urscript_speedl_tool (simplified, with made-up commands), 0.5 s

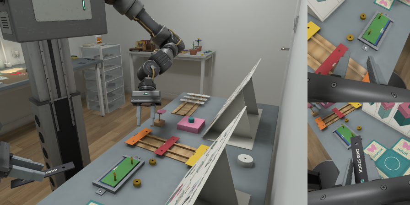R -286 343 446, 68 61 39, 50 0 -87, 27. L -42 378 759, -6 76 -64, -99 4 14, 38. Base. Camera 487, -1 37 93, 100 3 0

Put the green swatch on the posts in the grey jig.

right: speedl(in_tool([0.000, 0.000, 0.000, 0.00, 0.00, 0.00]), a=5)
right: rq_move(203)
left: speedl(in_tool([-0.178, -0.083, -0.143, 0.43, 0.08, -0.44]), a=5)
left: rq_move(167)
set_base([0.000, 0.000, 0.000])
